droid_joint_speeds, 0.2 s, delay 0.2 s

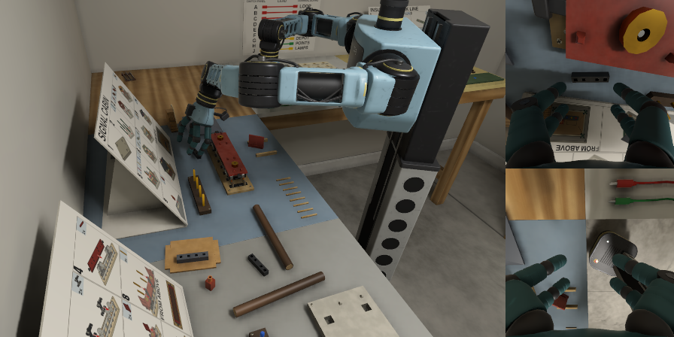R joints 79 58 -79 130 -93 95 44, 364 -178 100, 0 0 -100, -89 -46 0, 57, tips 19 -37 119, 19 36 119, -19 36 119, -19 -36 119. L joints 93 17 -108 83 -108 80 -162, 565 99 39, 31 26 -91, -62 79 1, 64, tips 18 40 131, 19 -40 131, -19 -40 131, -19 40 131. Torso joints 682. Base. Camera 282 959 588, 8 -81 -58, -99 -13 4

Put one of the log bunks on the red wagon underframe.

[0.00, 0.00, 0.00, 0.00, 0.00, 0.00, 0.00, 0.49, 0.000, 0.000, 0.000, 0.000, 0.000, 0.000, 0.000, 0.000, 0.000, 0.000, 0.000, 0.000, -0.06, -0.04, -0.03, -0.07, -0.03, -0.03, 0.04, 0.42, 0.000, 0.000, 0.000, 0.000, 0.000, 0.000, 0.000, 0.000, 0.000, 0.000, 0.000, 0.000, 0.000, 0.000, 0.000, 0.00]
